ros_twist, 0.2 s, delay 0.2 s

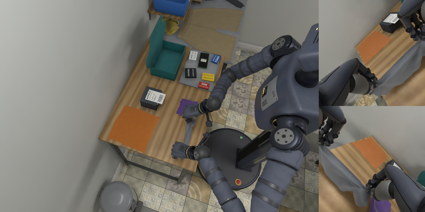R 425 65 130, -3 0 -100, 99 13 -3, 0, tips 14 40 124, 23 50 126, 5 50 126, -13 47 122, -27 49 109. L 439 255 130, -3 0 -100, -96 28 3, 0, tips 15 -39 125, 22 -52 126, 5 -47 124, -12 -47 122, -28 -49 110. Base. Camera 462 558 1217, 12 -44 -89, -97 -24 -1

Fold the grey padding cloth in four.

right_twist: {linear: {x: 0.075, y: -0.003, z: -0.060}, angular: {x: 0.04, y: 0.16, z: 0.00}}
right_gripper: {position: 0.000}
right_thumb: {thumb_x: 0.000, thumb_y: 0.000, thumb_z: 0.000}
right_index: {index_x: 0.000, index_y: 0.000, index_z: 0.000}
right_middle: {middle_x: 0.000, middle_y: 0.000, middle_z: 0.000}
right_ring: {ring_x: 0.000, ring_y: 0.000, ring_z: 0.000}
right_little: {little_x: 0.000, little_y: 0.000, little_z: 0.000}
left_twist: {linear: {x: 0.075, y: -0.007, z: -0.062}, angular: {x: 0.01, y: 0.12, z: 0.00}}
left_gripper: {position: 0.000}
left_thumb: {thumb_x: 0.000, thumb_y: 0.000, thumb_z: 0.000}
left_index: {index_x: 0.000, index_y: 0.000, index_z: 0.000}
left_middle: {middle_x: 0.000, middle_y: 0.000, middle_z: 0.000}
left_ring: {ring_x: 0.000, ring_y: 0.000, ring_z: 0.000}
left_little: {little_x: 0.000, little_y: 0.000, little_z: 0.000}
cmd_vel: {linear: {x: 0.000, y: 0.000}, angular: {z: 0.00}}
